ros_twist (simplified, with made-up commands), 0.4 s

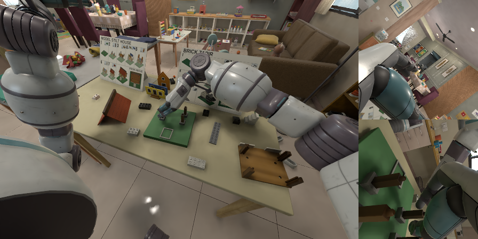R 539 331 71, -23 61 -76, -97 -21 12, 14, tips 21 34 153, 23 83 155, 9 55 84. L 506 662 438, 96 27 4, 27 -95 -17, 119, tips 21 13 152, 30 -130 154, 6 -130 154. Base. Head 34 48. Camera 247 44 456, 56 37 -74, 56 -83 0

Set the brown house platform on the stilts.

right_twist: {linear: {x: 0.000, y: 0.000, z: 0.042}, angular: {x: 0.00, y: 0.00, z: 0.00}}
right_gripper: {position: 0.014}
right_thumb: {thumb_x: 0.000, thumb_y: 0.000, thumb_z: 0.000}
right_index: {index_x: 0.000, index_y: 0.000, index_z: 0.000}
right_middle: {middle_x: 0.000, middle_y: 0.000, middle_z: 0.003}
left_twist: {linear: {x: 0.000, y: 0.000, z: 0.000}, angular: {x: 0.00, y: 0.00, z: 0.00}}
left_gripper: {position: 0.119}
left_thumb: {thumb_x: 0.000, thumb_y: 0.000, thumb_z: 0.000}
left_index: {index_x: 0.000, index_y: 0.000, index_z: 0.000}
left_middle: {middle_x: 0.000, middle_y: 0.000, middle_z: 0.000}
cmd_vel: {linear: {x: 0.000, y: 0.000}, angular: {z: 0.000}}
head: {pan: 0.00, tilt: 0.00}
